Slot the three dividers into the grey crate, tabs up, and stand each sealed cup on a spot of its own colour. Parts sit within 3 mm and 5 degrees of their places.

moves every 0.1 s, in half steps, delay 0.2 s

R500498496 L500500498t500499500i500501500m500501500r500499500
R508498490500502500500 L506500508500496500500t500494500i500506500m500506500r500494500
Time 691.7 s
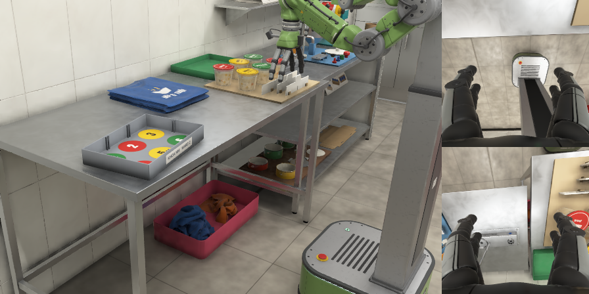C524 R612599837500600500441500419126t518426647i518574647m482574647r482426647e641551767 L561604654500600500559500581126t518574647i518426647m482426647r482574647e618569610

R518496482500504500500 L514500522500488500500t500488500i500512500m500512500r500488500
R534498472500506500500 L522500540500476500500t500489500i500512500m500512500r500488500
R546498462500508500500 L530498556500464500500t500491500i500511500m500511500r500489500
R548500462500508500500 L528498554502464500500t500494500i500511500m500511500r500489500
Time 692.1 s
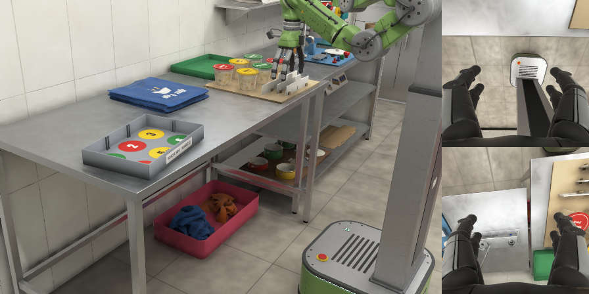C524 R614599835500600500439500421126t518426647i518574647m482574647r482426647e642554766 L563605658500600499553500585113t518565647i518435647m482435647r482565647e618569610

R538498468500508500500 L520498538502472500500t500495500i500511500m500511500r500489500
R534498472498506498500 L514498526502478500500t500495500i500511500m500511500r500489500
R532498470498506498500 L514498524502482500500t500493500i500511500m500511500r500489500
R530496470498506500500 L514500524502482500500t500492500i500511500m500511500r500489500
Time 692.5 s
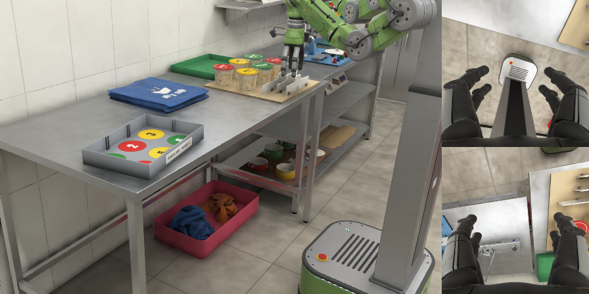C524 R623599828499600501434500424126t518426647i518574647m482574647r482426647e647565761 L568604668500600499532501595092t518556647i518449647m482449647r482551647e614570613

R530496472498506500500 L514500524502482500500t500491500i500512500m500512500r500488500
R546498464500508500500 L518498534502474500500t500491500i500512500m500512500r500488500
R568498446500514500500 L526498552500462500500t500491500i500512500m500512500r500488500
R584498433498516500500 L534500566500452500500t500492500i500512500m500512500r500488500
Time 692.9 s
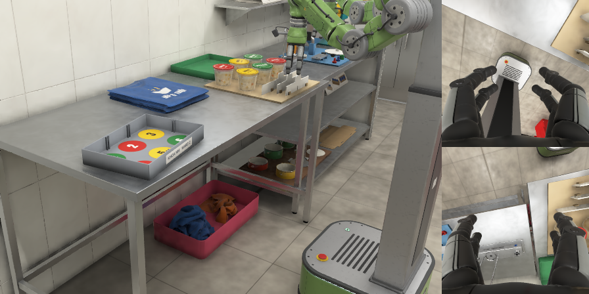C524 R630599822500600500431500427126t518426647i518574647m482574647r482426647e651565755 L571604674500600500518500598068t518546647i518462647m482462647r482538647e612570615

R595498427498518498500 L537498572502448500500t500489500i500513500m500513500r500487500
R599498423498518498500 L539498576502446500500t500488500i500513500m500513500r500487500
R599498423498520498500 L539498578502444500500t500488500i500506500m500506500r500494500
R595498427498518498500 L537498580504444500500t500487500i500506500m500506500r500494500
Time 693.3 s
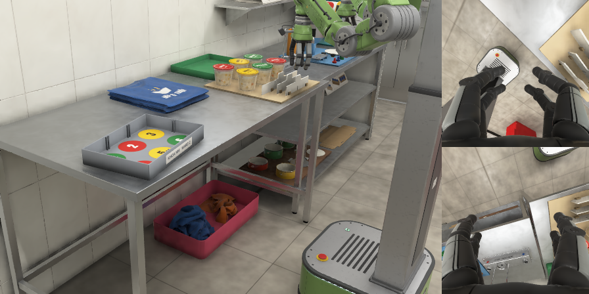C524 R649599808500600501423500437126t518426647i518574647m482574647r482426647e661565740 L578604690500600499482501598041t518534647i518477647m482477647r482523647e608569623

R584500435498516498500 L537500580504444500500t500490499i500502499m500502499r500498499
R570500445496514500500 L537498578502444500500t500493498i500513496m500513496r500487496
R550500458496510500500 L537498578502444500500t500498500i500502500m500501500r500499500e500494566
R532500474498506498500 L539498578502444500500t500498499i500503499m500503499r500497499e502488564
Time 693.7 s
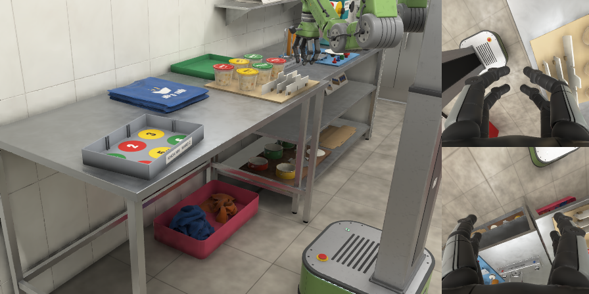C524 R668599794500600501415500447126t518426647i518574647m482574647r482426647e669565723 L586605707500600499443501582020t518519647i518484647m482484647r482516647e606569637

R516500488 L539498578504444500500t500488496i500513494m500513494r500487494e504488564
L537502576504446500500t500498501i500497501m500497501r500503501e506490560
L534512568504452500500t500497500i500504499m500504499r500496499
L526522554504462500500t500505502i500490503m500492503r500508503
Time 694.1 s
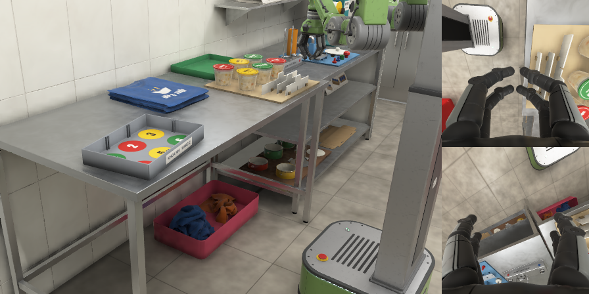C524 R674599789500600500413500450126t518426647i518574647m482574647r482426647e672565717 L595605725500600499415501552002t518512644i518494643m482493643r482507643e606567651

L516530530504476500500i500494502m500494502
L506530510502488500500r500506502
L500516500i500497501
L500504498
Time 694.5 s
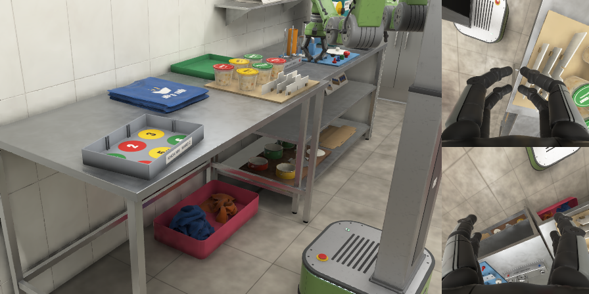C524 R674599790500600500413500450126t518426647i518574647m482574647r482426647e671564717 L599610735500600499405500530013t518515646i518486646m482486646r482513646e607568662

hold
hold
hold
hold
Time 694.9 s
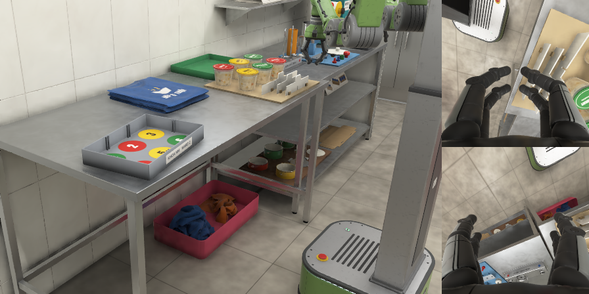C524 R674599789500600500413500450126t518426647i518574647m482574647r482426647e671564717 L599611735500600499405500530015t518516646i518485646m482485647r482515647e608570662

R500496494 L500498494
hold
hold
hold
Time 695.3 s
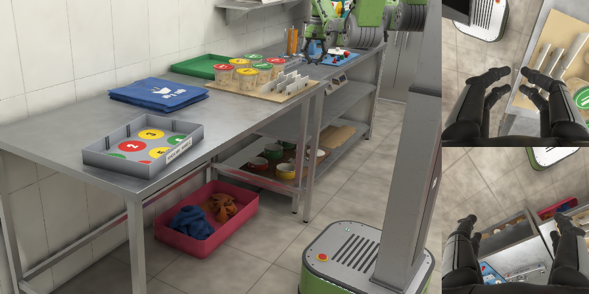C524 R674599789500600500413500450126t518426647i518574647m482574647r482426647e671564717 L600611735500600499405500530015t518516646i518485646m482485647r482515647e608570661

R502498498 L500498498
hold
B504503496
R500498496 B513508489
B525515480
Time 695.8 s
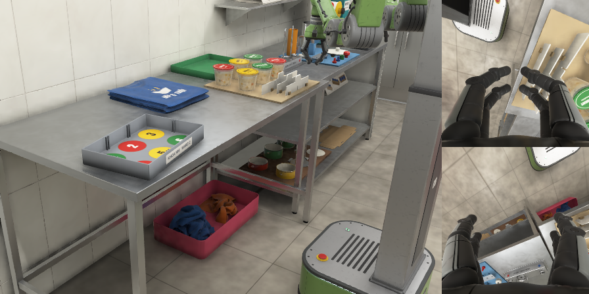C524 R674599789500600500413500450126t518426647i518574647m482574647r482426647e672564717 L599611735500600499405500530015t518516646i518485646m482485647r482515647e607570661

B536521472
B544525465
B550528460
B554530457
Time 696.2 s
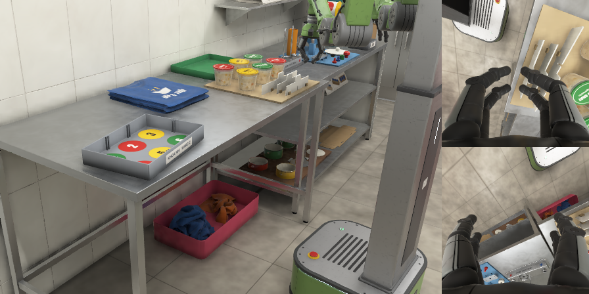C524 R672599788500600500411500455126t518426647i518574647m482574647r482426647e664564717 L595611739499600500406499535015t518516646i518485646m482485647r482515647e597570665

B554531457
B552530458
B548527461
B542523466
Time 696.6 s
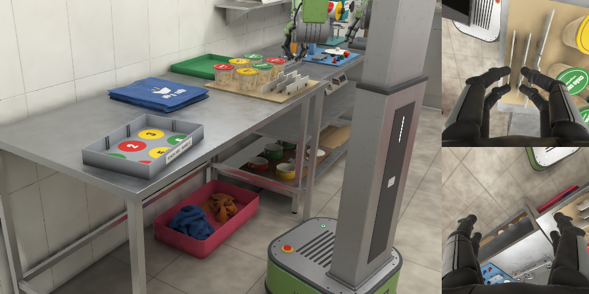C524 R663599790500600500406500467126t518426647i518574647m482574647r482426647e648564720 L580611750500600499411500546015t518516646i518485646m482485647r482515647e575570676

B533519474
B522513482
B511506491
hold
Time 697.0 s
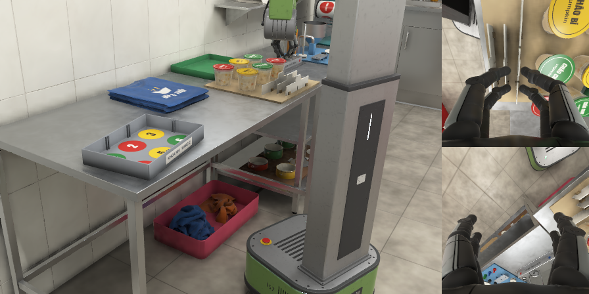C524 R657599792500600500403500476126t518426647i518574647m482574647r482426647e635564723 L570612761500600499417500555015t518516646i518485646m482485647r482515647e558570687

hold
hold
hold
hold
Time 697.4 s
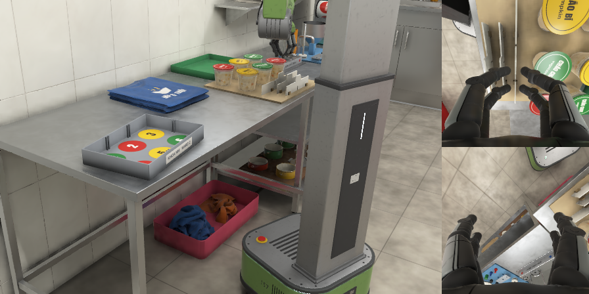C524 R657599792500600500402500478126t518426647i518574647m482574647r482426647e634564723 L570611762500600500418500557015t518516646i518485646m482485647r482515647e556570689

hold
hold
hold
R502498496 L504512498
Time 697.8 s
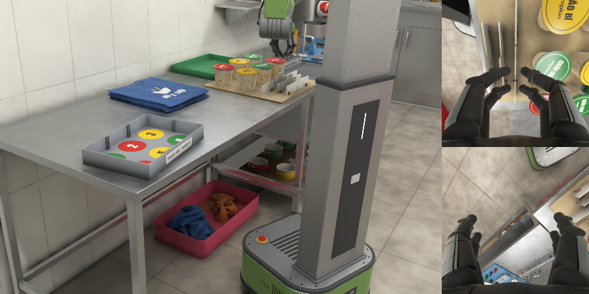C524 R656599792500600500402500478126t518426647i518574647m482574647r482426647e633564724 L570611762500600499418500557015t518516646i518485646m482485647r482515647e556570689

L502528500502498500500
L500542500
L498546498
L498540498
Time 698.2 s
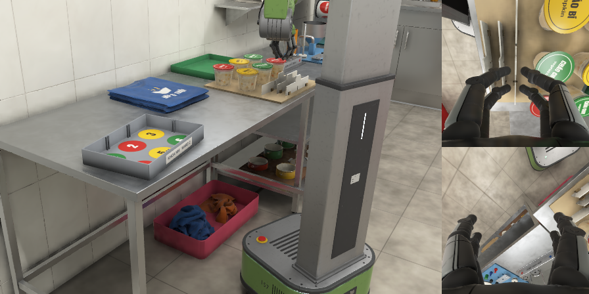C524 R657599792500600500402500478126t518426647i518574647m482574647r482426647e633564724 L570614763500600500417500556015t518516646i518485646m482485647r482515647e556572689

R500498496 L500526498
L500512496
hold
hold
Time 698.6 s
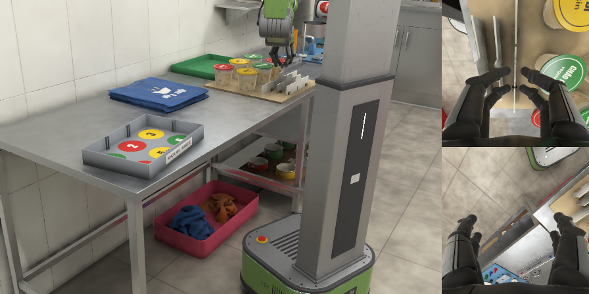C524 R657599792500600500402500478126t518426647i518574647m482574647r482426647e633564724 L570623763500600500417500556015t518516646i518485646m482485647r482515647e556577688

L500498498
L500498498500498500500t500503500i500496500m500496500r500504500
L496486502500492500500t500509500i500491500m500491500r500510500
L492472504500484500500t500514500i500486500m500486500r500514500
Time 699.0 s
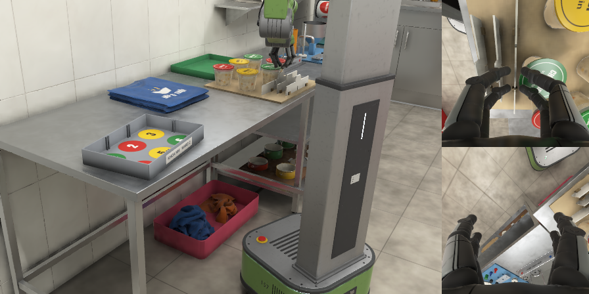C524 R657599792500600500402500478126t518426647i518574647m482574647r482426647e633564724 L570623763500600500417500556015t518516646i518485646m482485647r482515647e556577688

L486474510500470500500t500516500i500483500m500483500r500517500
L482484512500454500500t500517500i500482500m500482500r500518500
L480492516500446500500t500517500i500481500m500481500r500519500
L480496518500442500500t500518500i500481500m500481500r500519500
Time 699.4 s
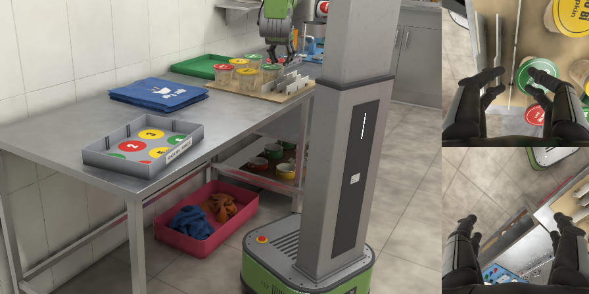C524 R657599792500600500402500478126t518426647i518574647m482574647r482426647e633564724 L569619764500600500411500545042t518530646i518472647m482472647r482528647e555575690

L480498518500442500500t500516500i500483500m500483500r500518500
L478498518500442500500t500511500
L480500516502446500500
L484502512502452500500
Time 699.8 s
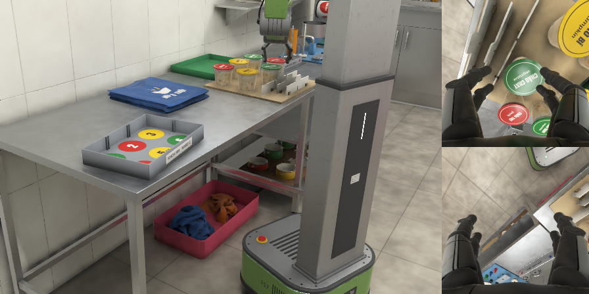C524 R657599792500600500402500478126t518426647i518574647m482574647r482426647e633564724 L564619768500600499400500504087t518552647i518449647m482449647r482551647e554575694

L488502508500464500500i500499500
L490502506500476500500
hold
L498498498502498500500
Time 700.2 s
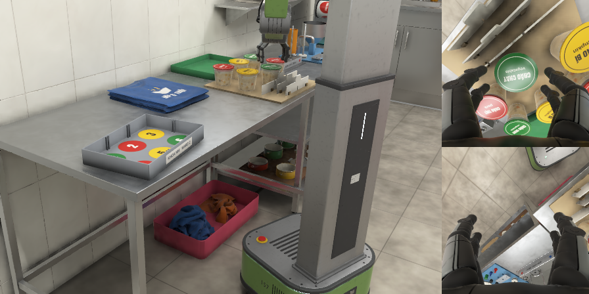C524 R657599792500600500402500478126t518426647i518574647m482574647r482426647e633564724 L561619772500600500405500469097t518557647i518444647m482444647r482557647e553575697

L500498496
hold
L500502498
L500522498
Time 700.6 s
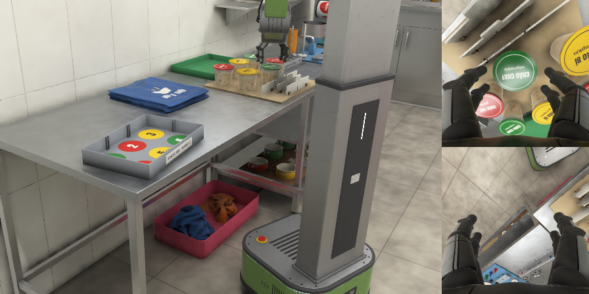C524 R657599792500600500402500478126t518426647i518574647m482574647r482426647e633564724 L560620772500600500407500464097t518557647i518444647m482444647r482557647e552575697

L500542500
L500548498
L500540498
L500522498
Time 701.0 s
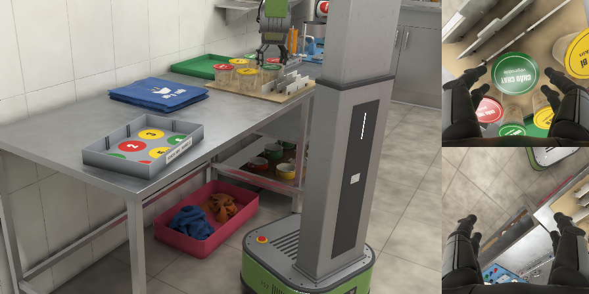C524 R657599792500600500402500478126t518426647i518574647m482574647r482426647e633564724 L560624773500600500407500464097t518557647i518444647m482444647r482557647e552577697

L500506498
hold
L500498496
hold
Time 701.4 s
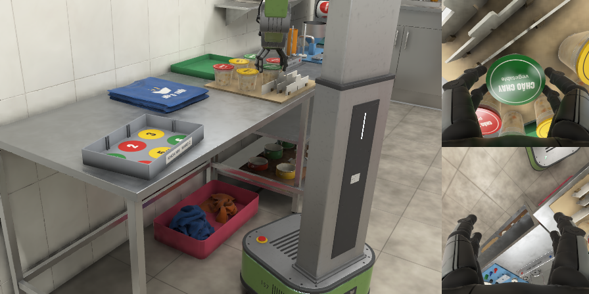C524 R657599792500600500402500478126t518426647i518574647m482574647r482426647e633564724 L560630773500600500407500464097t518557647i518444647m482444647r482557647e552579697

hold
Lt500496500i500502500m500502500r500498500
Lt500491500i500508500m500507500r500492500
Lt500488500i500511500m500511500r500489500
Lt500491500i500511500m500511500r500489500
Lt500501501i500504500m500504500r500496500
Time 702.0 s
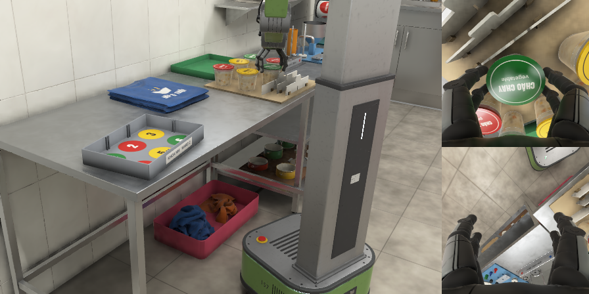C524 R657599792500600500402500478126t518426647i518574647m482574647r482426647e633564724 L560630773500600500407500464087t518551647i518448647m482448647r482553647e552579696

Lt500508500i500499500m500500499r500495500
Lt500498500i500509499m500509499r500491499
Lt500488500i500521498m500521498r500479498
Lt500480499i500530495m500530496r500471495
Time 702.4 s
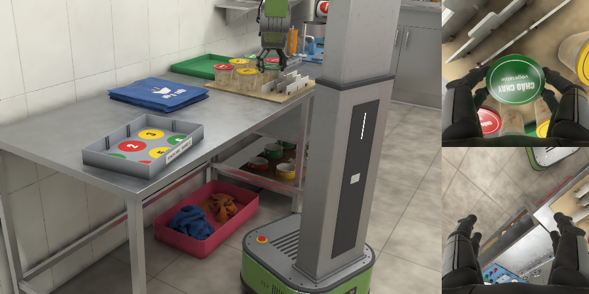C524 R657599792500600500402500478126t518426647i518574647m482574647r482426647e633564724 L560630773500600500407500464083t518552647i518453647m482454647r482546647e552579696

hold
L496496498r500471495
L488486502
L476476510
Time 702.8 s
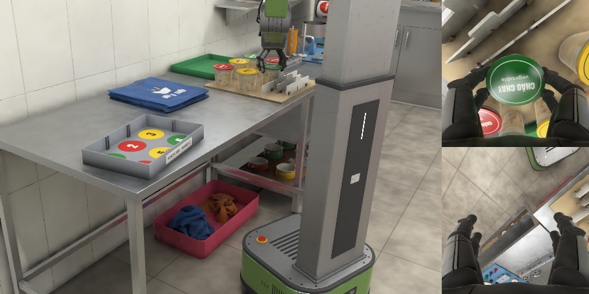C524 R657599792500600500402500478126t518426647i518574647m482574647r482426647e633564724 L560630773500600500407500464075t519547647i518457646m482457646r482544646e552579696

L466478518
L460490518
L466508514
L476516510
